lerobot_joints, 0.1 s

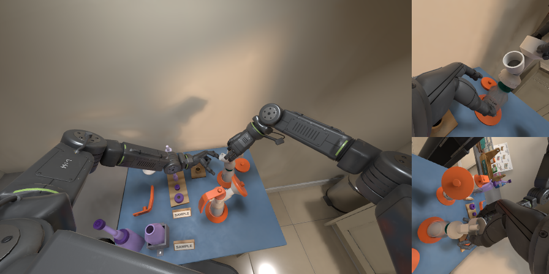R joints 73 23 -87 76 116 -70 -111, 499 3 215, 21 29 -93, -83 55 -1, 36, tips 12 15 104, 20 63 105, 5 64 105, -9 35 47, -18 35 42. L joints 62 40 -115 82 71 20 69, 508 66 101, -9 -86 -50, -100 10 0, 73, tips 13 4 105, 20 -80 107, 5 -83 105, -9 -34 56, -18 -33 50. Torso joints 919. Base. Camera 131 19 726, 63 16 -76, 24 -97 0
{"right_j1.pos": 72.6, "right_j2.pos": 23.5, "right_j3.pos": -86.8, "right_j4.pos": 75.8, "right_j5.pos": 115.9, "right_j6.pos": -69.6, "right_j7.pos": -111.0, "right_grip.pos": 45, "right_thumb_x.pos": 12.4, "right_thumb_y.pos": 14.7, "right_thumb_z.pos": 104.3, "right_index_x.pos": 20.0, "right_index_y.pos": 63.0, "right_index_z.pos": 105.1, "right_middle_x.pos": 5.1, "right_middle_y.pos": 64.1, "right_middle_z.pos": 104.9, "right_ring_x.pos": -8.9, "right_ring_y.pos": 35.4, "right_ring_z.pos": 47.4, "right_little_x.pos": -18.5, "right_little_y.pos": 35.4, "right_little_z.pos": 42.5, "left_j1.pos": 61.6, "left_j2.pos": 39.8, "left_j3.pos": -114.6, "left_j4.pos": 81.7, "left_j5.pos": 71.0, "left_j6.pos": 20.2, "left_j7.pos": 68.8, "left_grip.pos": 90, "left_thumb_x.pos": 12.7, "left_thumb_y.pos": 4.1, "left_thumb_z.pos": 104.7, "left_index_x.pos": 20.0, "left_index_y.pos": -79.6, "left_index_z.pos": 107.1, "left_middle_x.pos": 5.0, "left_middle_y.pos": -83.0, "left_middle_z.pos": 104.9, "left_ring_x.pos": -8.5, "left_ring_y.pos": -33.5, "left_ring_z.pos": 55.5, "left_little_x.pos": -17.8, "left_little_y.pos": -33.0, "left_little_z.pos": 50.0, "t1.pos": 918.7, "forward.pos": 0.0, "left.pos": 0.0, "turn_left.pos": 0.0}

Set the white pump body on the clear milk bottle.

{"right_j1.pos": 72.6, "right_j2.pos": 23.5, "right_j3.pos": -86.8, "right_j4.pos": 75.8, "right_j5.pos": 115.9, "right_j6.pos": -69.7, "right_j7.pos": -111.0, "right_grip.pos": 26, "right_thumb_x.pos": 13.8, "right_thumb_y.pos": 35.5, "right_thumb_z.pos": 99.3, "right_index_x.pos": 18.7, "right_index_y.pos": 51.7, "right_index_z.pos": 103.0, "right_middle_x.pos": 4.9, "right_middle_y.pos": 53.4, "right_middle_z.pos": 102.0, "right_ring_x.pos": -9.1, "right_ring_y.pos": 35.5, "right_ring_z.pos": 47.5, "right_little_x.pos": -18.2, "right_little_y.pos": 35.4, "right_little_z.pos": 42.3, "left_j1.pos": 59.6, "left_j2.pos": 38.6, "left_j3.pos": -112.5, "left_j4.pos": 80.8, "left_j5.pos": 72.8, "left_j6.pos": 19.3, "left_j7.pos": 66.1, "left_grip.pos": 90, "left_thumb_x.pos": 12.7, "left_thumb_y.pos": 4.2, "left_thumb_z.pos": 105.0, "left_index_x.pos": 20.4, "left_index_y.pos": -83.3, "left_index_z.pos": 106.1, "left_middle_x.pos": 5.0, "left_middle_y.pos": -82.8, "left_middle_z.pos": 104.9, "left_ring_x.pos": -8.6, "left_ring_y.pos": -34.3, "left_ring_z.pos": 54.8, "left_little_x.pos": -17.9, "left_little_y.pos": -33.1, "left_little_z.pos": 49.8, "t1.pos": 918.7, "forward.pos": 0.1, "left.pos": 0.0, "turn_left.pos": 0.0}
